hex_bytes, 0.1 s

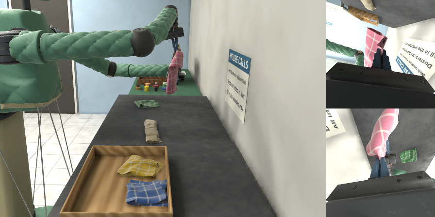R 79 169 1722, 19 97 13, -97 21 -9, 3. L 86 365 1740, 0 18 -98, 100 6 1, 3. Base. Camera 1431, 1 29 96, 100 -2 0

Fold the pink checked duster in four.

8397C38507E180E807F6E8297CC83F7F2819764F6F800800800
